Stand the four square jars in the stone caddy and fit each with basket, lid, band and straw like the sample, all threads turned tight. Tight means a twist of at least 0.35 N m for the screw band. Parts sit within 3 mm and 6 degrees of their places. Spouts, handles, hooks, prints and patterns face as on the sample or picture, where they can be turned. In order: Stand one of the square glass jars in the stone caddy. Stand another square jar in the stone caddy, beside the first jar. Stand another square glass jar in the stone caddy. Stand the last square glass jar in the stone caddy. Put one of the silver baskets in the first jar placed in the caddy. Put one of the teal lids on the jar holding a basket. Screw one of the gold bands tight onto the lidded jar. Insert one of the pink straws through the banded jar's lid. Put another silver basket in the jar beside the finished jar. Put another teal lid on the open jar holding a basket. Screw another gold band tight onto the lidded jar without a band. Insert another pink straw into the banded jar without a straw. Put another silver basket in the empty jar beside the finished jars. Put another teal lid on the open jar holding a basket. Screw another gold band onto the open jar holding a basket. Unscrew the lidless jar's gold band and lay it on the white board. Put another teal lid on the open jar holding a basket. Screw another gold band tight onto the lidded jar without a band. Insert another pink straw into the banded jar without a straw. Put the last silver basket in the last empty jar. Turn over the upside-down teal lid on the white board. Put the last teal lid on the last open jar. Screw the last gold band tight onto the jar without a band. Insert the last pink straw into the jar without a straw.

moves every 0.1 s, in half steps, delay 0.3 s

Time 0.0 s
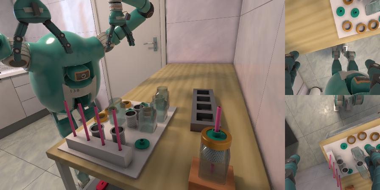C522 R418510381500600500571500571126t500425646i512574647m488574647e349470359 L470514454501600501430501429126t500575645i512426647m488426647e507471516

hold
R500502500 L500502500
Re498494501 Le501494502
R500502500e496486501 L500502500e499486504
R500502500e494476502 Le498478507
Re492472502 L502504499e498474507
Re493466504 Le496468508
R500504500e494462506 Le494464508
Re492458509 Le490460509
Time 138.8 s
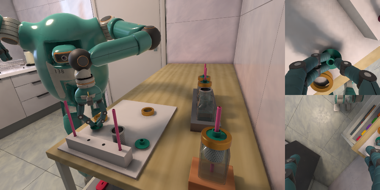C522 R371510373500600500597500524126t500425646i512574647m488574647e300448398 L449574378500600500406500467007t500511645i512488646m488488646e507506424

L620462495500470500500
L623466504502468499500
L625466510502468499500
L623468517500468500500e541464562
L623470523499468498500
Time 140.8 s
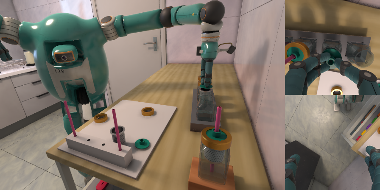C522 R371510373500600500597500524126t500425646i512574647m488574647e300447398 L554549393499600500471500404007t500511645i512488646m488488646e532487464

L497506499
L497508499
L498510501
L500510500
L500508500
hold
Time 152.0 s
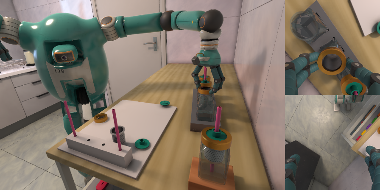C522 R371510373500600500597500524126t500425646i512574647m488574647e301447398 L554556394499600500450499587048t500533645i512467646m488468646e532491465

Lt500499500i500501500m500501500
L500500500500498500500t500501500i500499500m500499500
L500500500500492500500t500502500i500497500m500497500
L502494499500468500500t500503500i500496500m500497500
L502488499500438500500m500497500e499488498
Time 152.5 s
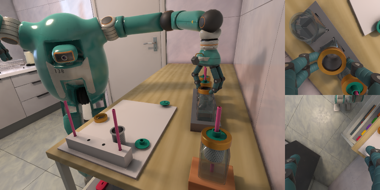C522 R371510373500600500597500524126t500425646i512574647m488574647e301447398 L554555394499600500449500586052t500535645i512466646m488466646e532491465

L500490500500414500500i500498500
L498496501500400500500t500502500
L500500500500394500500
L500500500500392500500
L500500500500392500500
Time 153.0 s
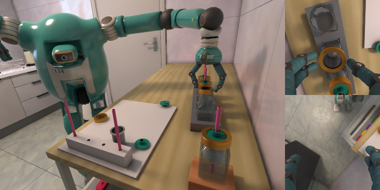C522 R371510373500600500597500524126t500425646i512574647m488574647e301447398 L554554394499600500409499542058t500538645i512462646m488463646e532490465

L500500500500392500500
L500500500500392500500
L500500500500390500500
L500500500500390500500
L500500500500392500500
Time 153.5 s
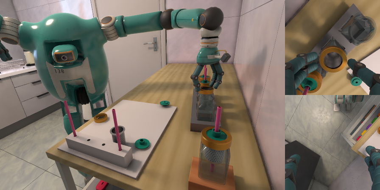C522 R371510373500600500597500524126t500425646i512574647m488574647e301447398 L555554394499600500416500446059t500539645i512462646m488463646e532490464

L500500500500392500500e499492498
L500500500500392500500
L500500500500392500500
L500502500500394500500
L500508500500406500500
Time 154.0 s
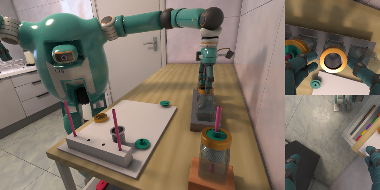C522 R371510373500600500597500524126t500425646i512574647m488574647e301447398 L555554394499600500501500400059t500539645i512462646m488463646e532489464

L500512500500424500500
L500510500500456500500
L500504500500484500500
L500500500
hold
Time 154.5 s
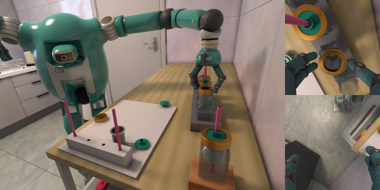C522 R371510373500600500597500524126t500425646i512574647m488574647e301447398 L555556394499600500569501427059t500539645i512462646m488463646e532489464

Lt500496500i500504500m500504500
L500500500500502500500t500495500i500505500m500505500
hold
L500500500500504500500t500501500i500505500m500505500
L500500500500508500500i500505500m500500501
L500500500500532500500t500501500i500505500m500499500
L500500500500562500500i500499500m500501500
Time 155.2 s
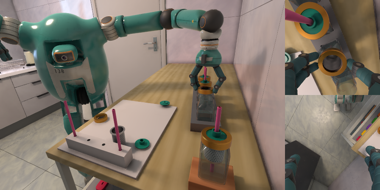C522 R371510373500600500597500524126t500425646i512574647m488574647e301447398 L555556394499600500569501428052t500536645i512467646m488466646e532489464

L500500500500586500500t500489498i500507498m500508498
L500502500500602500500t500478495i500515496m500516496
L500502500500608500500t500472492i500522494m500521495
L500500500500610500500
L500500500500610500500t500472492i500522495m500521495
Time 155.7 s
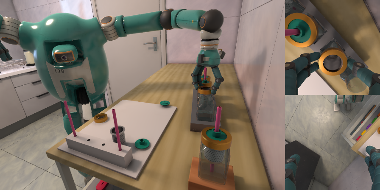C522 R371510373500600500597500524126t500425646i512574647m488574647e301447398 L554556394499600500525501403050t500536645i512469646m488468646e532490464

L500500500500612500500
L498500501500610500500
L498500501500610500500
L501502502500610500500e501494502
L501502502500608500500
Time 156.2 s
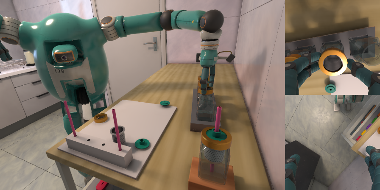C522 R371510373500600500597500524126t500425646i512574647m488574647e301447398 L555556394499600501430500429048t500535645i512470646m488469646e532491464

L498502501500596500500
L501502502501580502500
L501502502501556502500
L501502502500538500500
L499502503500532500500
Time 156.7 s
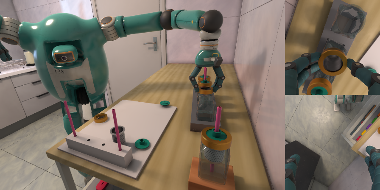C522 R371510373500600500597500523126t500425646i512574647m488574647e300448398 L554556394500600500401500515048t500534645i512470647m488469646e532490464

L501502502500530500500
L501502502501528502500
L501502502501528502500
L501502502500528500500
L501502502502530499500
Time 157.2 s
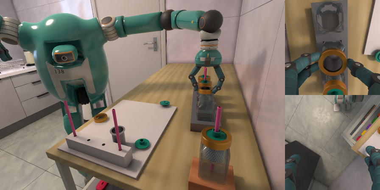C522 R371510373500600500597500524126t500425646i512574647m488574647e300448398 L555556394500600500413500549048t500534645i512470647m488469646e532490464

L501502502502530499500
L500502500501528502500
L501502502501528502500
L501502502500530500500
L501502502502530499500
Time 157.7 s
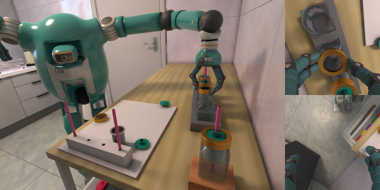C522 R371510373500600500597500524126t500425646i512574647m488574647e300448398 L554556394500600500429500570048t500534645i512470647m488469646e532491464

L501502502502526499500
L501502502500516500500
hold
hold
L501502502503498501500t500479495i500517496m500517497
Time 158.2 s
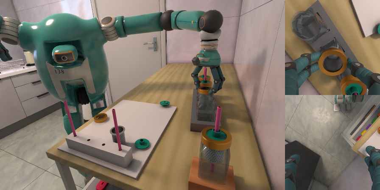C522 R371510373500600500597500524126t500425646i512574647m488574647e300448398 L554556394500600500449500586048t500534645i512470647m488469646e533491465

Lt500493499i500506499m500506499
L501502502502496499500t500501500i500499500m500499500
L501500502502492499500t500502500i500498500m500498500
L501494502500472500500t500503500i500497500m500497500
L500490500500448500500t500504500i500497500m500497500
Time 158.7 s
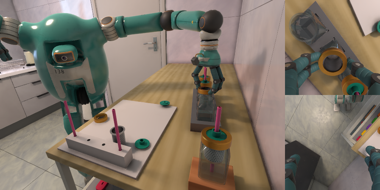C522 R371510373500600500597500524126t500425646i512574647m488574647e300448398 L554556394499600500450500586050t500535645i512469647m488468646e533491465

L502490499500428500500t500503500i500497500
L502496499500418500500t500501500
L500506500500424500500
L500512500500438500500i500497500m500498500
L500510500500464500500i500498500
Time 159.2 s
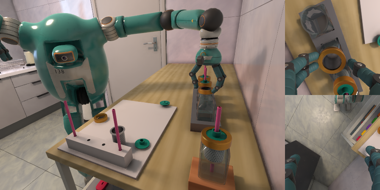C522 R371510373500600500597500524126t500425646i512574647m488574647e300448398 L555554394500600500418499558058t500539645i512465647m488464646e533490465

hold
hold
Lt500496500i500504500m500504500
L499500498500502500500t500495500i500505500m500505500
L500500500500504500500t500495500i500505500m500505500
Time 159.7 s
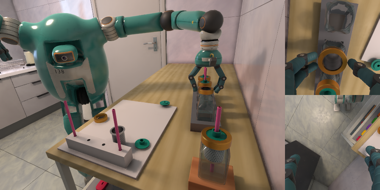C522 R371510373500600500597500524126t500425646i512574647m488574647e300448398 L555556394499600500403499524060t500539645i512463647m488462646e532491464

L500500500500506500500t500495500i500505500m500505500
L500500500500512500500t500501500i500501500m500501500
L500500500500520500500t500490498i500508499m500507499
L500500500500526500500t500479495i500515497m500515497
L500500500500526500500t500471491i500521494m500521495
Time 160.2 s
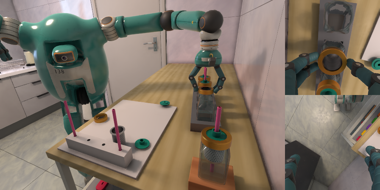C522 R371510373500600500597500524126t500425646i512574647m488574647e300448398 L555556394499600500404499529052t500536646i512466647m488467647e532491464

L500500500500526500500i500521494
L500500500500526500500t500472491i500523494m500522494
L500500500500526500500
L500500500500524500500
L500500500500514500500
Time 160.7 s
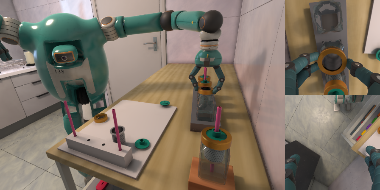C522 R371510373500600500597500524126t500425646i512574647m488574647e300448398 L555556394499600500414499551048t500533645i512468647m488468646e533491465

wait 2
Lt500486497i500512498m500511498
L500500500501498502500t500499500i500501500m500501500
Lt500501500i500499500m500499500
L500500500500494500500t500502500i500497500m500497500
L500494500500472500500t500503500i500496500m500496500
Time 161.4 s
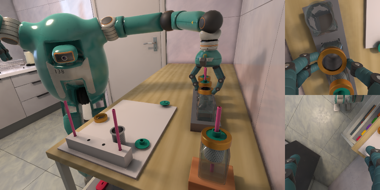C522 R371510373500600500597500524126t500425646i512574647m488574647e300448398 L555556394499600500420499560049t500534645i512467647m488468646e532491464

L500488500500450500500t500503500
L500490500500430500500e499488498
L500498500500418500500m500498500
L500506500500422500500i500499500
L500514500500438500500
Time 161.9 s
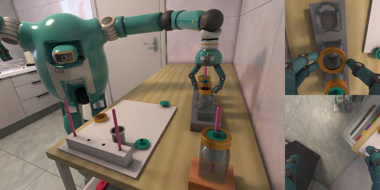C522 R371510373500600500597500524126t500425646i512574647m488574647e300448398 L554555394499600500407499537057t500538645i512463647m488464647e532490464

L500510500500464500500
hold
L500500500500498500500
hold
L500500500t500496500i500504500m500504500
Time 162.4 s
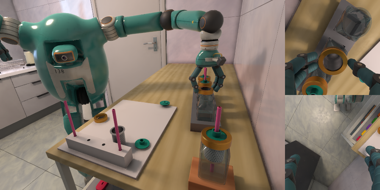C522 R371510373500600500597500524126t500425646i512574647m488574647e301448398 L555556394499600500401499484059t500539645i512463647m488463646e532490464

L500500500500502500500t500495500i500505500m500505500
Lt500495500i500505500m500505500
L500500500500504500500t500501500i500505500m500505500
L500500500500506500500i500501500m500505500
L500500500500512500500t500494499i500503499m500503499
L500500500500520500500t500482496i500510498m500509498
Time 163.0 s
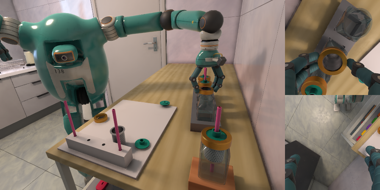C522 R371510373500600500597500524126t500425646i512574647m488574647e300447398 L554556394499600500401499485052t500536646i512466647m488467647e532490464

L500500500500526500500t500472492i500518495m500516496
L500500500500526500500t500471491i500521495m500519495
L500498500500526500500i500523494m500521494
L500498500500526500500
L500500500500526500500
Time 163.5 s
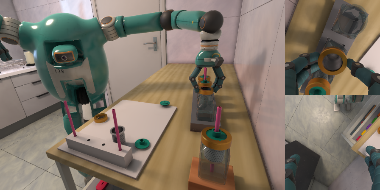C522 R371510373500600500597500524126t500425646i512574647m488574647e300448398 L554556394499600500400499501048t500533645i512467646m488469646e532491464

L500500500500524500500
L500498500500514500500
hold
hold
hold
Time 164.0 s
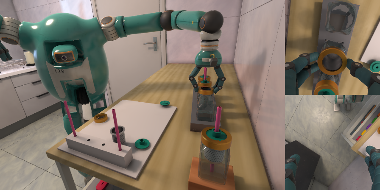C522 R371510373500600500597500524126t500425646i512574647m488574647e300447398 L555556394499600500403499524048t500533645i512468646m488469646e532491464

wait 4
L500498500500512500500
L500498500500522500500
L500498500500526500500
L500498500500526500500
L500498500500526500500
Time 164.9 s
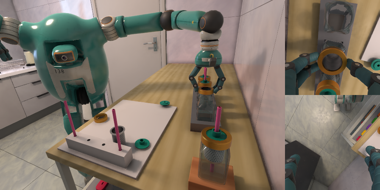C522 R371510373500600500597500524126t500425646i512574647m488574647e300447398 L555556394499600500404499529048t500533645i512468646m488469646e532491464

L500498500500526500500
L498498501500526500500
L498500501500524500500
L500500500500514500500
hold
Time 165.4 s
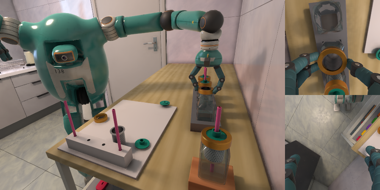C522 R371510373500600500597500524126t500425646i512574647m488574647e301447398 L555556394499600500414499551048t500533645i512468646m488469646e532491464

hold
L500498500500472500500
L500498500500440500500
L500498500500416500500
L500498500500402500500
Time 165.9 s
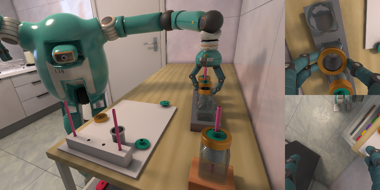C522 R371510373500600500597500524126t500425646i512574647m488574647e300448398 L555556394499600500418499557048t500533645i512468646m488469646e532491464

L500498500500396500500
L500498500500394500500
L500498500500394500500
L500498500500394500500e499490498
L500498500500394500500
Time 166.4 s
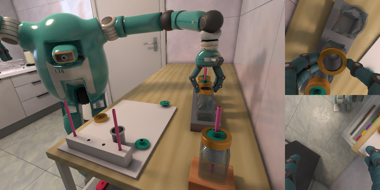C522 R371510373500600500597500524126t500425646i512574647m488574647e300447398 L554556394499600500403499476048t500533645i512468646m488469646e532491464

L501498502500394500500
L501498502502394499500
L500498500502394499500
L500498500500394500500
L501498502500394500500
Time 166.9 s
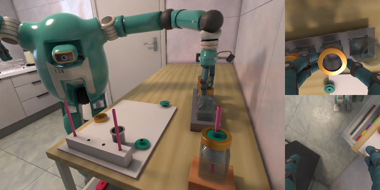C522 R371510373500600500597500524126t500425646i512574647m488574647e301447398 L554556394499600500466499406048t500533645i512468646m488469646e532490464

L501498502500394500500
L500498500500394500500
L500498500500396500500
L500498500500394500500
L500498500500394500500
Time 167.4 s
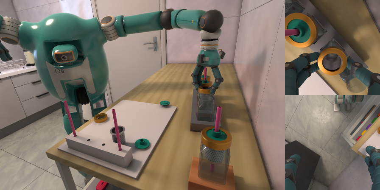C522 R371510373500600500597500524126t500425646i512574647m488574647e301447398 L555556394499600500559500419048t500533645i512468646m488469646e532489465

L500498500500394500500
L500498500500394500500e499492498
L500498500500394500500
L500498500500394500500
L501498502500394500500
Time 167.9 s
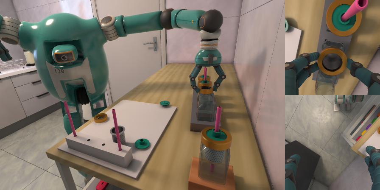C522 R371510373500600500597500524126t500425646i512574647m488574647e301447398 L554556394499600500600501504048t500533645i512468646m488469646e532489464

L501498502500394500500
L500498500500396500500
L500498500500408500500
L500498500501426502500
L500498500501458502500
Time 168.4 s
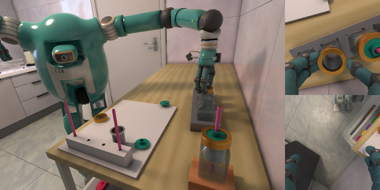C522 R371510373500600500597500524126t500425646i512574647m488574647e301447398 L554556394499600500552501585048t500533645i512468646m488469646e532488464

L500498500502486499500
hold
L498500501500500500500
hold
L501498502
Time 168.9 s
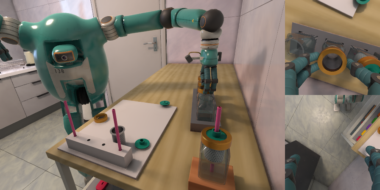C522 R371510373500600500597500524126t500425646i512574647m488574647e301447398 L555555394499600500511500599048t500533645i512468646m488469646e532488464

Lt500479494i500517496m500516496
Lt500493499i500506499m500506499
L500498500500502500500t500501500i500499500m500499500
L500498500500504500500t500502500i500498500m500498500
L500498500500508500500t500503500i500497500m500497500
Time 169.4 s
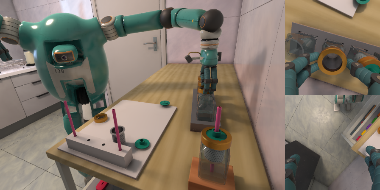C522 R371510373500600500597500524126t500425646i512574647m488574647e301447398 L555555394499600500511500599048t500533645i512467646m488469646e532488464

L498492501500530500500t500503500i500496500m500497500
L498488501500558500500i500497500m500497500
L500490500500582500500m500497500
L500498500500598500500
L500502500500604500500e499496498
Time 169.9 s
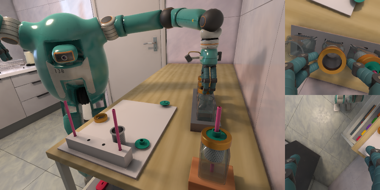C522 R371510373500600500597500524126t500425646i512574647m488574647e301447398 L554554394499600500527501596056t500538645i512463647m488465646e532488465

L500500500500606500500
L500498500499606498500
L500500500499606498500
L500500500500606500500
L500500500500604500500
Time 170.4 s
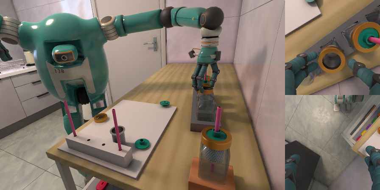C522 R371510373500600500597500524126t500425646i512574647m488574647e301447398 L555553394499600500593501537059t500538645i512462647m488463646e532487464

L500502500500606500500
L500500500500606500500
L500500500500606500500
L500500500500606500500
L500500500500606500500
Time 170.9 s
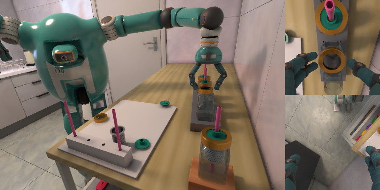C522 R371510373500600500597500524126t500425646i512574647m488574647e301447398 L555554394499600500582501443059t500538645i512462647m488463646e532488464

L500500500500604500500
L500500500500604500500
L500500500500606500500
L500500500500606500500
L500500500498606501500
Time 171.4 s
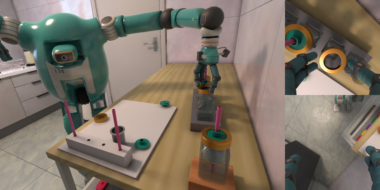C522 R371510373500600500597500524126t500425646i512574647m488574647e301447398 L554554394499600501499500400059t500538645i512462647m488463646e532489464

L500498500498606501500e501494502
L500498500500604500500
L500500500500606500500
L500502500500606500500
L500500500500606500500
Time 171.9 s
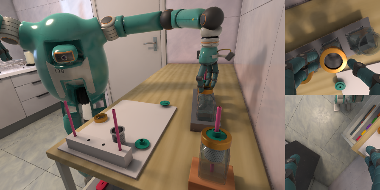C522 R371510373500600500597500524126t500425646i512574647m488574647e301447398 L554553394499600500416499446059t500538645i512462647m488463646e532489464

L500500500500606500500
L500500500500604500500
L500500500500602500500
L500506500500592500500
L500512500500574500500
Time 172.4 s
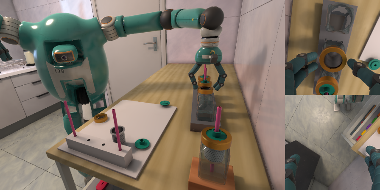C522 R371510373500600500597500524126t500425646i512574647m488574647e301447398 L555554394499600501408499539059t500538645i512462647m488463646e532490464

L500510500500542500500
L500504500500514500500
hold
hold
hold
